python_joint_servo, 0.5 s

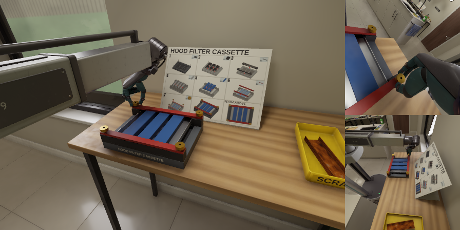R joints 19 87 267 32 -105 -117, 720 -134 85, 0 -1 -100, -20 98 -1, 21, tips 14 29 122, 24 65 123, 6 65 122, -9 31 76, -18 32 68. Torso joints 710. Base. Camera 35 -387 425, 86 13 -50, 11 -99 -6
arm.servo_j([0.323, 1.513, 0.267, 0.555, -1.827, -2.042])
arm.gripper.move(0.021)
arm.move_thumb(0.014, 0.029, 0.122)
arm.move_index(0.024, 0.065, 0.123)
arm.move_middle(0.006, 0.065, 0.122)
arm.move_ring(-0.009, 0.031, 0.076)
arm.move_little(-0.018, 0.032, 0.068)
torso.move(0.710)
base.move(0.000, 0.000, 0.000)

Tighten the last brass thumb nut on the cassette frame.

arm.servo_j([0.343, 1.502, 0.146, 0.558, -1.159, -1.100])
arm.gripper.move(0.006)
arm.move_thumb(0.017, 0.040, 0.119)
arm.move_index(0.023, 0.059, 0.122)
arm.move_middle(0.006, 0.060, 0.121)
arm.move_ring(-0.009, 0.029, 0.069)
arm.move_little(-0.016, 0.030, 0.060)
